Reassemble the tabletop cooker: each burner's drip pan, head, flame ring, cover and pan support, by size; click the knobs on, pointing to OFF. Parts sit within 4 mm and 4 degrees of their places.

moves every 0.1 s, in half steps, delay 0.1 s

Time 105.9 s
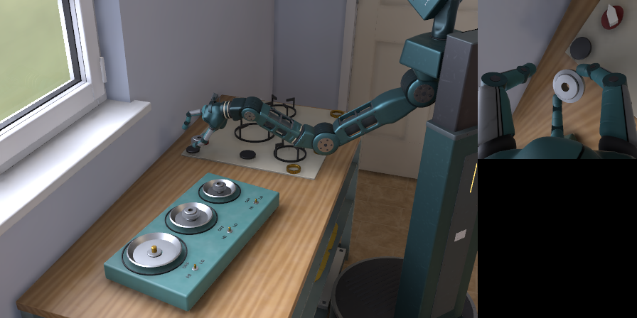C529 R460719684437575518573566479070t500453653i538522653m467519653e570714667

R510484397500482500500
R509484395500482500500
R509486395500482500500
R510486397500484500500
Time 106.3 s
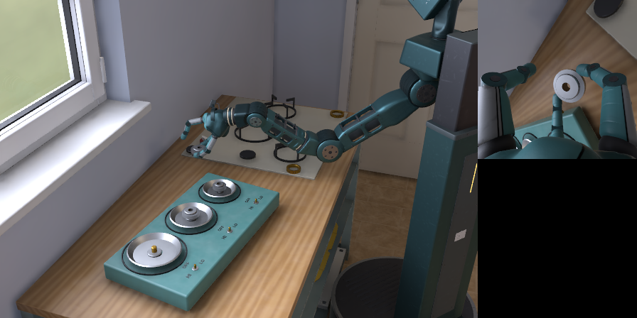C529 R462716660435575510575566489069t500453653i538522653m467519653e571715658

R511486399499484498500
R510486404497484500500
R507488424498486501500
R504492448500490500500
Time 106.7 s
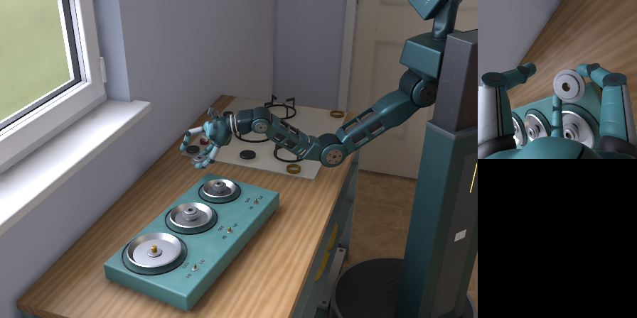C529 R464713640434575502575566498069t500453653i538522653m467519653e571714650

R504494475
R503498493
hold
hold
B499500498
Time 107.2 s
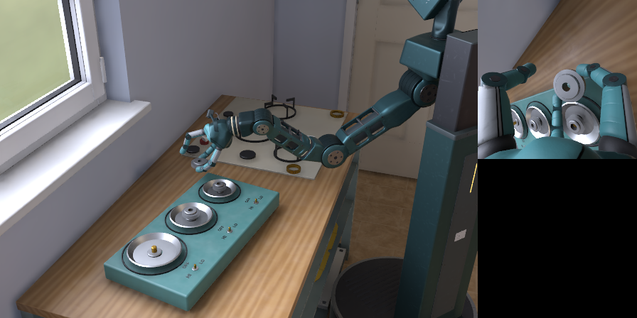C529 R464713636435576501576565499069t500453653i538522653m467519653e571714649

B494500492
B488500484
B481500475
R502496499 B475501467
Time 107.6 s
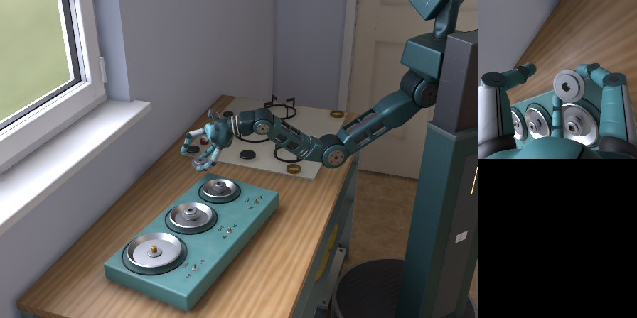C529 R465713640435576503576565496069t500453653i538522653m467519653e574714648

B469501460
R501498502 B464501454
B459502447
B454503439
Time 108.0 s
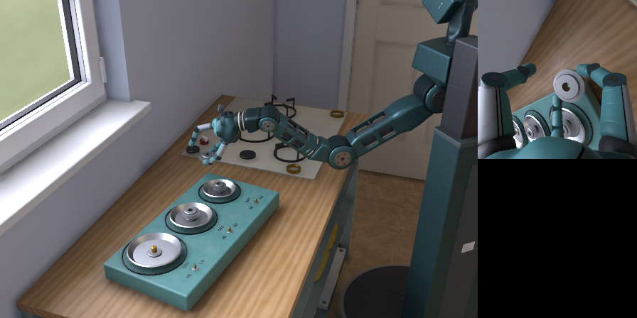C529 R472713651436576511574565487069t500453653i538522653m467519653e581714645

R503498500 B450503435
B446503431
R500500500 B444504427
B442504423
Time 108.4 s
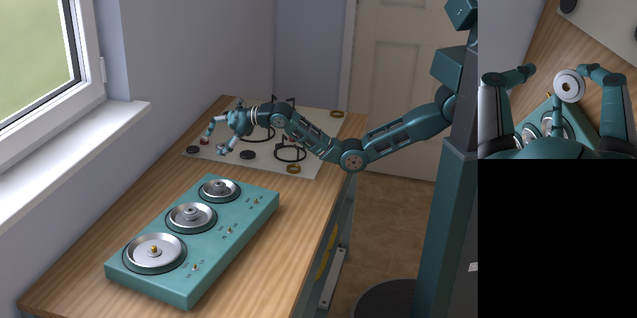C529 R486713667439576524570565472069t500453653i538522653m467519653e592714639

B440505422
B438505420
B437505420
B438505421
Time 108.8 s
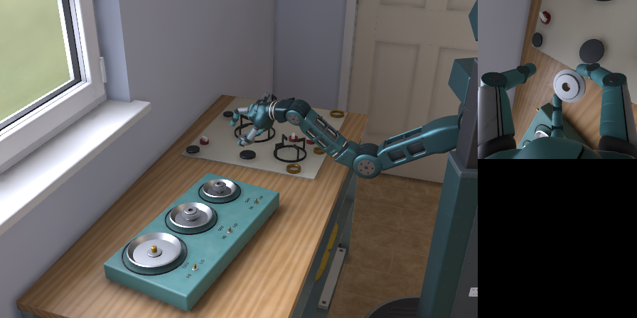C529 R506713682447576538561565455069t500453653i538522653m467519653e602714628

B440505422
B442505425
B444504428
B447504432
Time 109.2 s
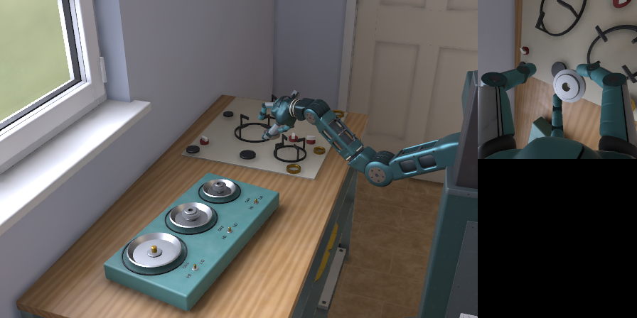C529 R529713691458576550548566442069t500453653i538522653m467519653e608714616

B450504435
B454503442
B459503449
R497500500 B464503453
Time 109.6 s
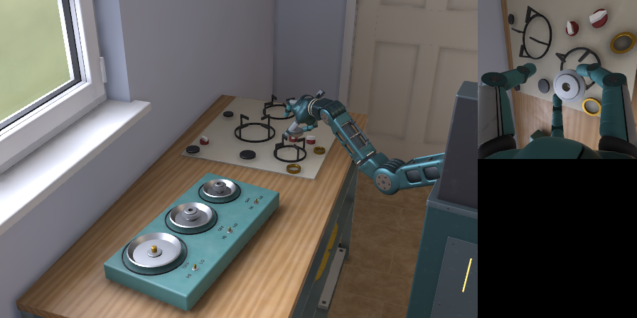C529 R548713694468576557536566434069t500453653i538522653m467519653e612714605

B470502461
B475502471
B481501478
R500500500 B487501486
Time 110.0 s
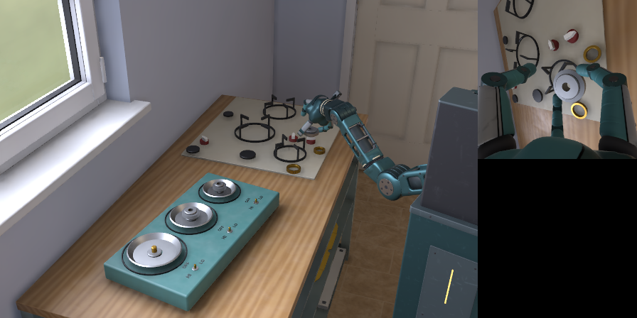C529 R561713694476576561528566430069t500453653i538522653m467519653e612714599

R497500500 B494501493
R500500500 B497501501
B493501510
B485501522
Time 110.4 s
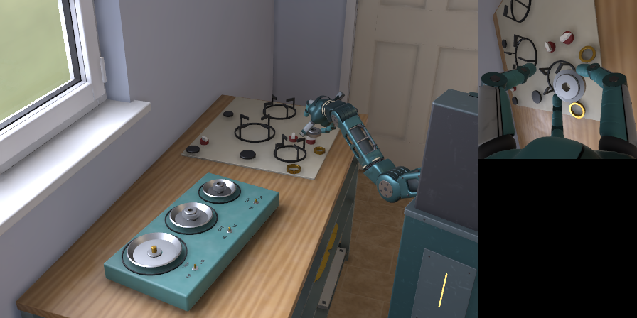C529 R560713693476576561527565429069t500453653i538522653m467519653e610714597

B478500537
R493496493 B471499552
B465499564
R498498497 B460498571
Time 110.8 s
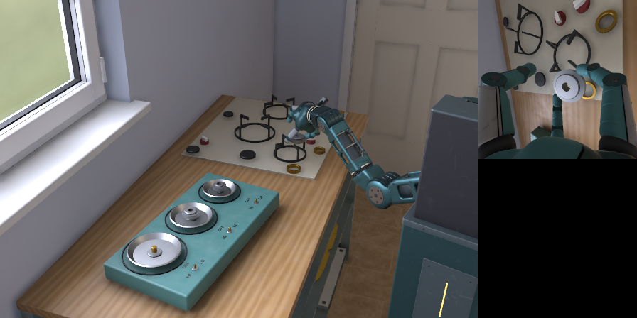C529 R536713675470576558534565433069t500453653i538522653m467519653e594714583

B456497579
R499498496 B453496583
R499498496 B452495585
B452495583
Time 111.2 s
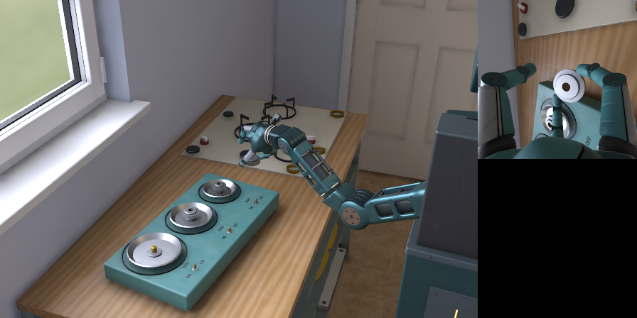C529 R495713632458576550548565442069t500453653i538522653m467519653e571714554

B452495580
B453495576
B457496569
B462496560
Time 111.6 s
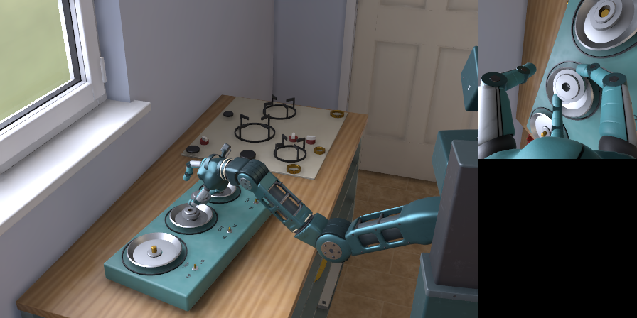C529 R461713577448576539561565455069t500453653i538522653m467519653e554714521

R504498505 B467497551
B473497539
R502498506 B480498528
B488498517
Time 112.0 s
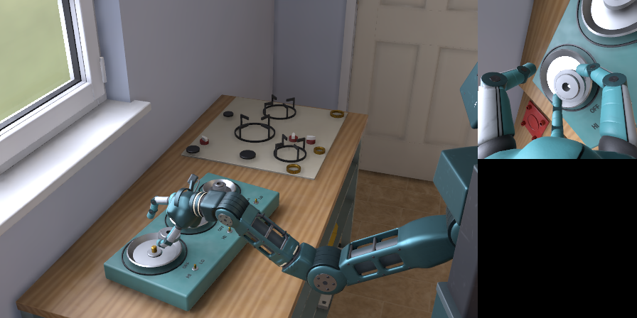C529 R448713539442576531567565464069t500453653i538522653m467519653e548714500

R503500508
hold
hold
hold
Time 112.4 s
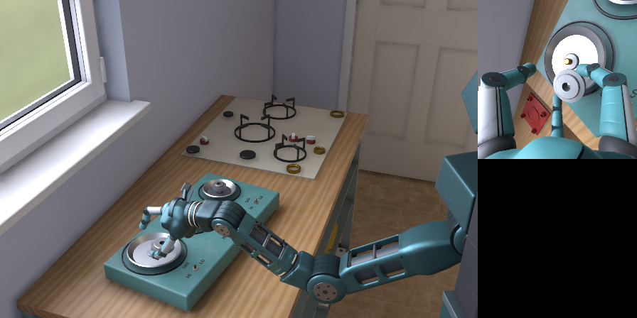C529 R447713535442576530567565465069t500453653i538522653m467519653e548714498

hold
hold
hold
hold
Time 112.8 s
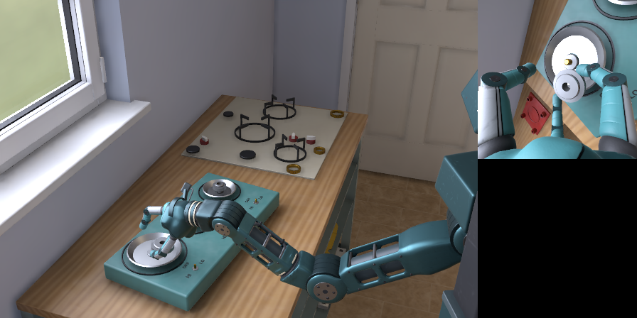C529 R447713535442576530567565466069t500453653i538522653m467519653e548714498

R489504515500500497500 B500500500
R475510530501500494500
R466514542500500493500
R464514546500500493500
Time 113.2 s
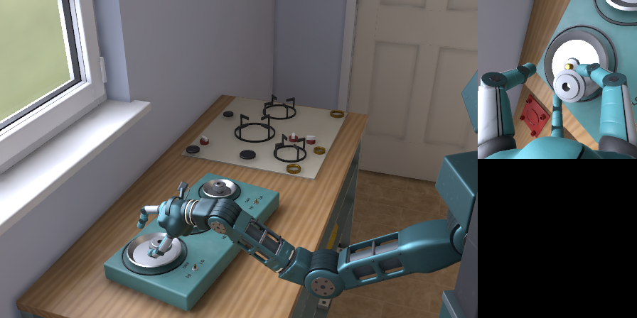C529 R443715539444577530569563466069t500453653i538522653m467519653e545707501

R477510529
R494504509
R501502502
R500502500
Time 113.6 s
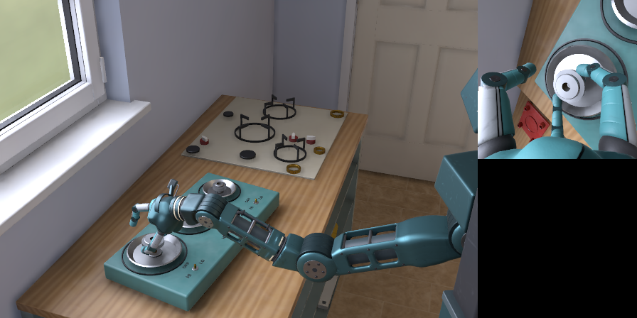C529 R439717544446579530571562466069t500453653i538522653m467519653e543703504

R500504500
R500506500
R502512499
R502516499
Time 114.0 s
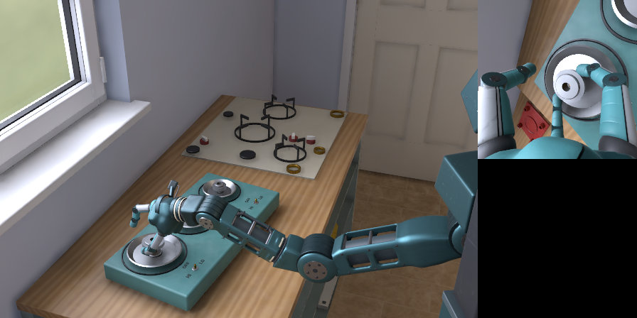C529 R439718544446579530571562466069t500453653i538522653m467519653e544704503

R500518500
R500516500
hold
R502502499
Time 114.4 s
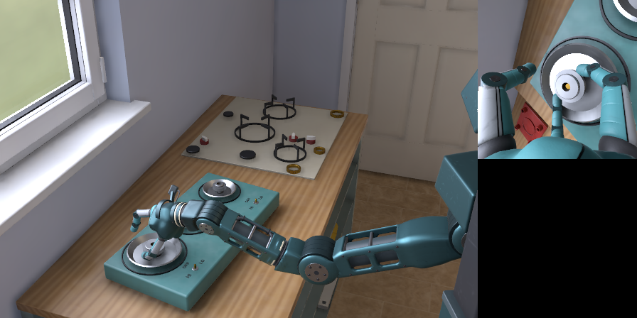C529 R439722544446579530571562466069t500453653i538522653m467519653e544705503

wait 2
Ri497498499m503498499
R500500500i499499500m501499500
Ri501500500m499500500
R501498502t500498500i501501500m499501500
Rt500497500i502501500m498501500
R500492500t500496500i502501500m498501500
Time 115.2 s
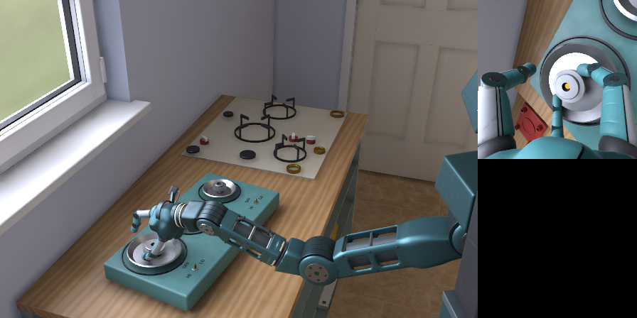C529 R439722544446579530571562466072t500452653i539522653m466520653e544705503

R500474500t500496500i504502500m496502500
R500460500t500499500m496502500
R500472500t500501500m493504499
R500490500t500503500
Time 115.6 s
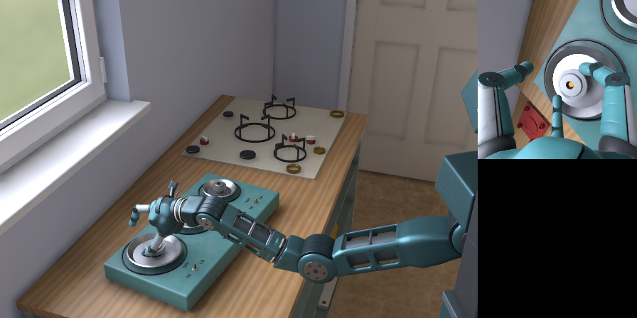C529 R439716544446578530571562466079t500449653i542524653m462522653e543703504

R500498500
hold
hold
Ri500500499
R516500518496504495500t500506500i495497499m505497500
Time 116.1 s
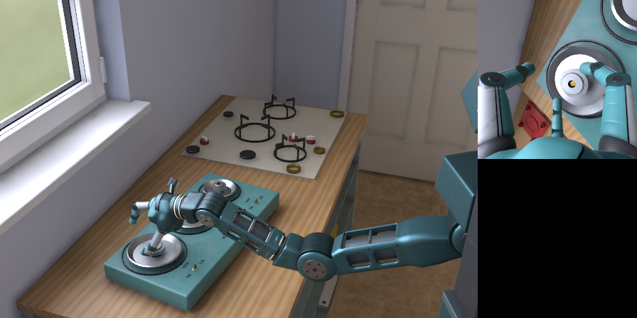C529 R439716544446579530571562466082t500451653i543525653m457525653e543702504

R544500547492512489500t500511500i490494500m510494500
R562498569487518485500t500512500i490494500m510494500
R569500576486518483500t500503499i496498499m503498499
R570498577486520481500t500508498i490494497m510494497
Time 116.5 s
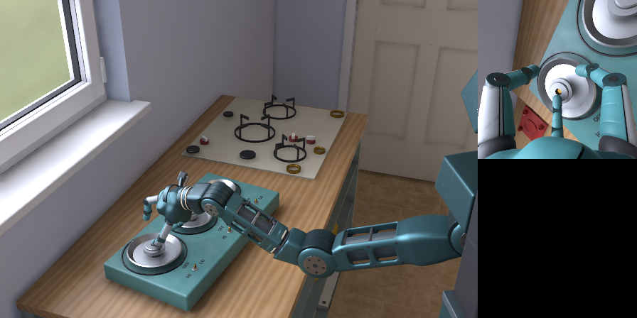C529 R449716555455585529572553455061t500462653i534519653m466520653e545702510

R571500575486520481500t500501500i499500500m501500500
R571500572486520481500t500506499i493496499m507496499
R576498571484520482500t500499501i502501502m499501502
R579498569483520483500
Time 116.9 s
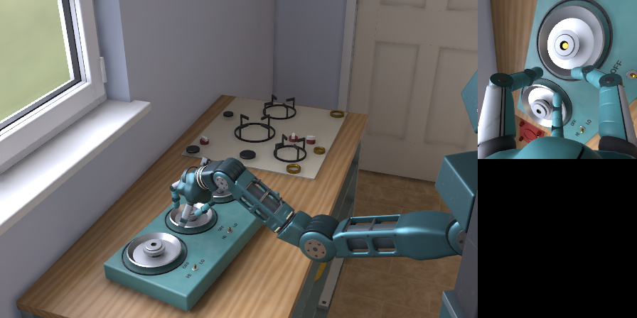C529 R466716572472593524570537439050t500466652i528516651m471517651e548697520

R581500565483520483500i503502501m498501501
R583500564483520483500
R586500561481520484500
R586500559481522484500
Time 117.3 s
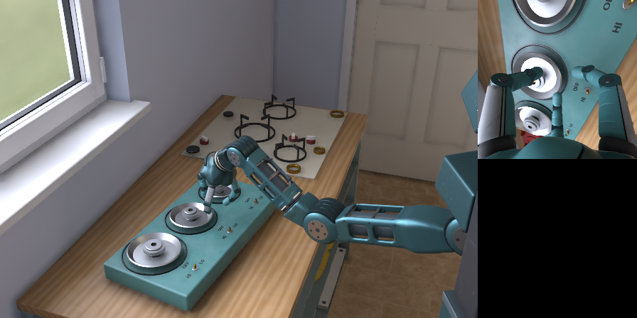C529 R485716586487598514563519425054t500465652i531518653m470518653e552692531

R584500555481522484500
R571500547483518487500
R553500536489512491500
R531500519494506495500
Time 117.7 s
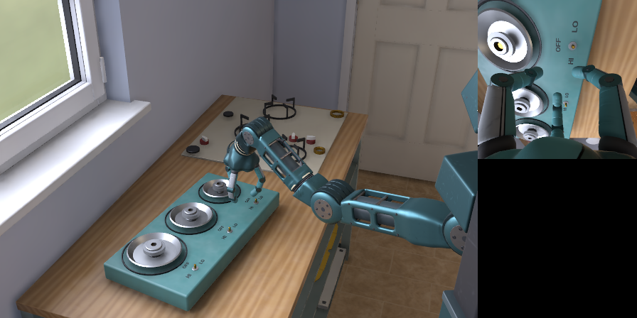C529 R502717596498600502552503415055t500465652i531518653m470518653e557685540

R513498508
hold
hold
hold
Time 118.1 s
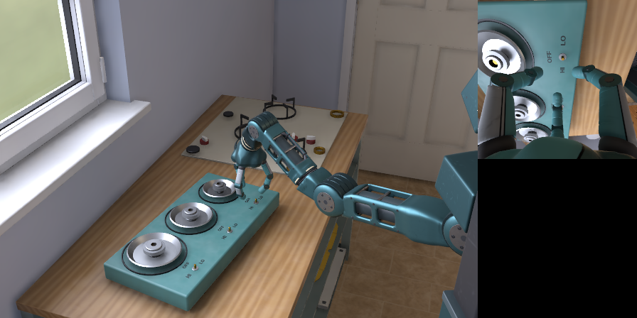C529 R505716598500600500551500414055t500465652i531518653m470518653e558685540

hold
hold
R497500500
hold
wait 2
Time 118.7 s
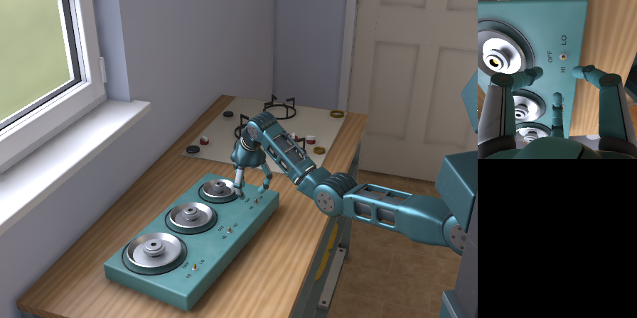C529 R505716598500600500551500414055t500465652i531518653m470518653e557684540

B503500498
B511500492
R501502502 B522500484
B534499477
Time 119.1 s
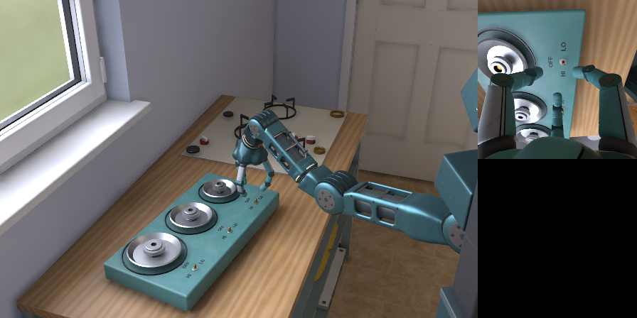C529 R508716605500600501549501413055t500465652i531518653m470518653e559684547

B544499471
R502502506 B552499467
R502500503 B559498461
R502500503500502500500 B563498456
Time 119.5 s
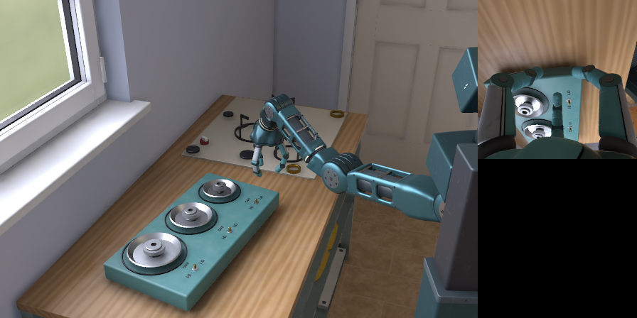C529 R524716639500600500539500408055t500465652i531518653m469518653e569684575

B564498456
B563498456
R500498497 B560498457
B555498461
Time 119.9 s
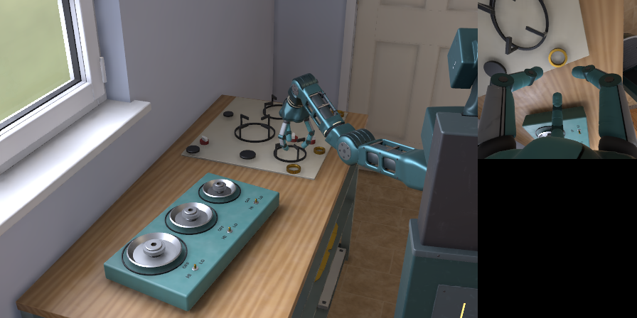C529 R549717679500600500525500403055t500465652i531518653m469518653e585684608

B548498466
B539499473
B528499481
R495496494 B517499488
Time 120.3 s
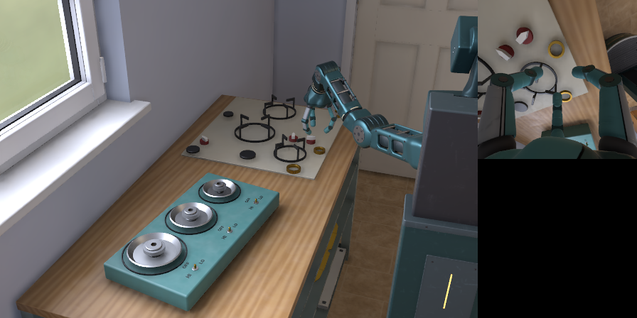C529 R569717702500600500517500401055t500465652i531518653m470518653e598684629

hold
hold
hold
hold
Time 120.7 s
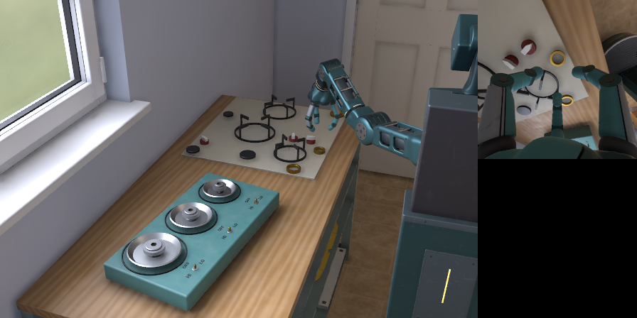C529 R569716703500600500516500401055t500465652i531518653m469518653e598684630

hold
R502520503 B500500500
R504540502
R507566503
